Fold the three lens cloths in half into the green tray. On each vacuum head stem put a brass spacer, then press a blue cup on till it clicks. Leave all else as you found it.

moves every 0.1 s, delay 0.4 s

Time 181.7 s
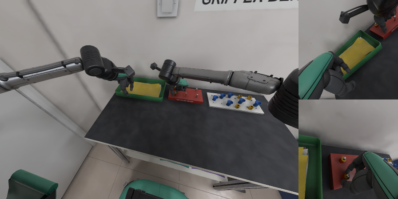C547 R532598359500600500575499566009t515530624i516562626m506545563r490543556l478542551e573534283 L472578340500600500464500407012t515473624i515434626m506457574r490460566l479461560e386531280 E514535

Rm500500502r500500502l501500502
Rm500500502r500500502
Rm500500502l500500502
Rm500500502r500499501
Rr500499501
R500498500r500499501
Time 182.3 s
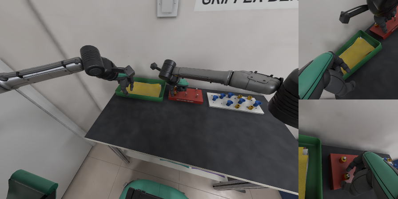C547 R532598359500600500575499566015t515526624i515569626m506543573r490541564l479539558e573534283 L472578340500600500464500407012t515473624i515434626m506457574r490460566l479461560e386531280 E514535

R500496500
R500492500
R500489500
R500485500
R500482500
R500484500
hold
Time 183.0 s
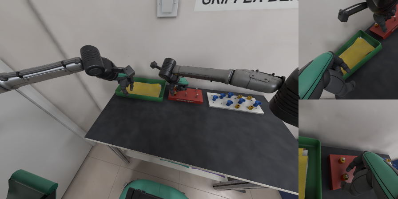C547 R532596359500600501575499566015t515526624i515568626m507543574r490540566l479539559e573533283 L472578340500600500464500407012t515473624i515434626m506457574r490460566l479461560e386531280 E514535

R500497500
hold
hold
R507499499
R514499498500499500500
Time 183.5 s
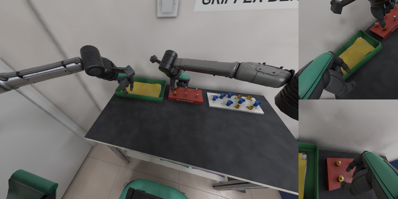C547 R532590359500600501575499566015t515526624i515568626m507543574r490540566l479539559e574530283 L472578341500600500464500407012t515473624i515434626m506457574r490460566l479461560e386531280 E514535

R519499498
R520499498
R521499498499499500500
R522499497
R525499497500499500500
R527499497500498500500
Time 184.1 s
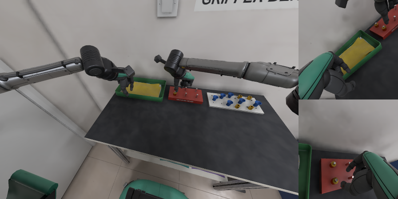C547 R536589359501600501575499567015t515526624i515568626m507543574r490540566l479539559e578529282 L472578340500600500464500407012t515473624i515434626m506457574r490460566l479461560e386531280 E514535

R530498497
R533498496500499500500
R535499496500499500500
R537500496500498500500
R540500496500498501500
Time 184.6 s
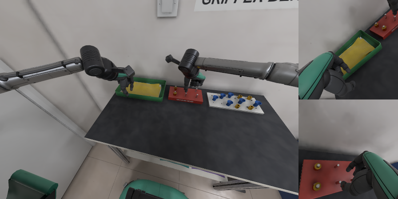C547 R549589358500600500573500568015t515526624i515568626m507543574r490540566l479539559e587528277 L472578340500600500464500407012t515473624i515434626m506457574r490460566l479461560e386531280 E514535

R542500496500498501500
R543500495500498500500
R544500495500498500500
R545501495500498500500
R545501496500498500500
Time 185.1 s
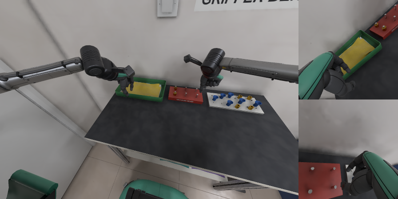C547 R570589356500600500571500570015t515526624i515568626m507543574r490540566l479539559e600528269 L472578340500600500464500407012t515473624i515434626m506457574r490460566l479461560e386531280 E514535

R544502495500498500500
R543502495500498500500
R541502495500498500500
R538501496500498500500
R536502497
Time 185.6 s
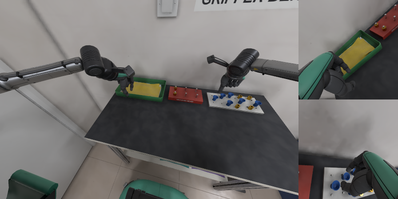C547 R593589354500600500568500573015t515526624i515568626m507543574r490540566l479539559e610528259 L472578340500600500464500407012t515473624i515434626m506457574r490460566l479461560e386531280 E514535

R533502497500499500500
R530502497
R528502496e504499493
R525502497e503499494
R522501498e502500496
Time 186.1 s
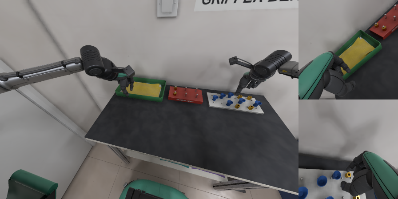C547 R613590352500600500566501575015t515526624i515568626m507543574r490540566l479539559e616530251 L472578341500600500464500407012t515473624i515434626m506457574r490460566l479461560e386531280 E514535

R520503498
R518504498
R516507497
R514507498
R509505499
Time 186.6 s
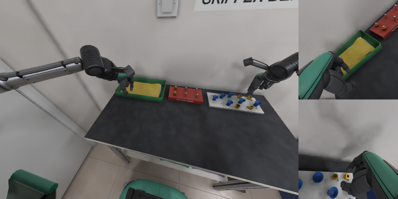C547 R627591351499600500565501576015t515526624i515568626m507543574r490540566l479539559e618530248 L472578340500600500464500407012t515473624i515434626m506457574r490460566l479461560e386531280 E514535

hold
hold
hold
R499501500
R499503500500499499500
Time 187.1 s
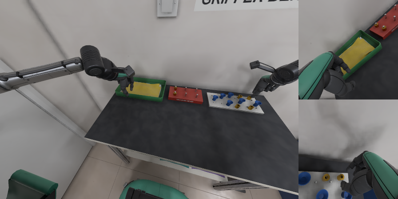C547 R633594350499600500565501576015t515526624i515568626m507543574r490540566l479539559e618532247 L472578340500600500464500407012t515473624i515434626m506457574r490460566l479461560e386531280 E514535

R499506501
R500507501
R500509500
R500509499
R500509499
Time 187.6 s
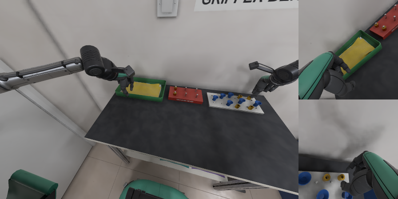C547 R633595350500600500565500576015t515526624i515568626m507543574r490540566l479539559e618532247 L472578340500600500464500407012t515473624i515434626m506457574r490460566l479461560e386531280 E514535

R500507500
R500506500
R500505500
hold
hold
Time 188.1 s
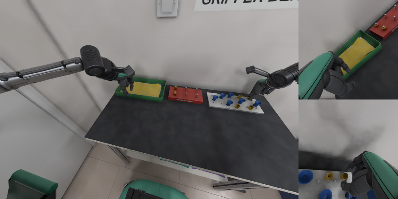C547 R633600351500600500565500576015t515526624i515568626m507543574r490540566l479539559e618533248 L472578340500600500464500407012t515473624i515434626m506457574r490460566l479461560e386531280 E514535

Rt500503500i500495500
Rt500505500i500493500
Rt500505500i500493500
Rt500505500i501493500
Rt500504500i501493500
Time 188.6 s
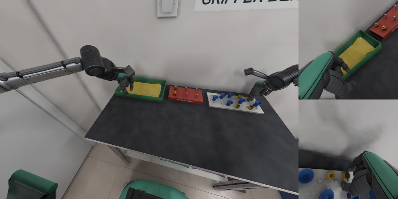C547 R633602351500600500565500576015t515526624i515568626m507543574r490540566l479539559e617534248 L472578340500600500464500407012t515473624i515434626m506457574r490460566l479461560e386531280 E514535

Rt500502499i501495498
Rt501509497i502490496m500500498r500500499l500500499
Rt501516495i502485494m500500497r500500497l501500497
Rt502519494i502484494m500500497
Rt502515495i502486495m500500497r500500497l501501497
